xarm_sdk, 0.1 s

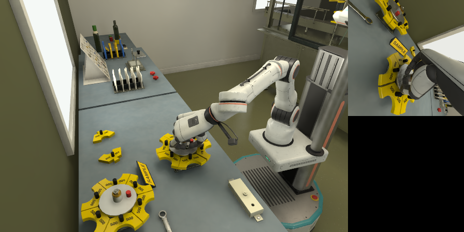R 686 216 87, -6 -40 -91, 99 -14 0, 1, tips 24 50 155, 26 82 156, 9 61 96, -14 57 85, -30 57 77. Camera 894 895 700, -19 -82 -55, -97 24 -3
arm.set_servo_cartesian([686.2, 216.3, 86.8, 179.9, 23.9, 81.9])
arm.set_gripper_position(5)
arm.move_thumb(24.4, 49.6, 154.7)
arm.move_index(25.7, 82.0, 156.2)
arm.move_middle(9.4, 61.2, 95.5)
arm.move_ring(-13.6, 57.2, 85.3)
arm.move_little(-29.8, 57.0, 77.0)

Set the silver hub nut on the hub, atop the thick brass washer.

arm.set_servo_cartesian([686.4, 217.6, 92.7, 180.0, 23.9, 82.4])
arm.set_gripper_position(3)
arm.move_thumb(25.3, 57.3, 151.4)
arm.move_index(26.7, 75.0, 153.1)
arm.move_middle(9.4, 61.2, 92.4)
arm.move_ring(-14.5, 58.0, 82.3)
arm.move_little(-29.6, 57.7, 74.7)
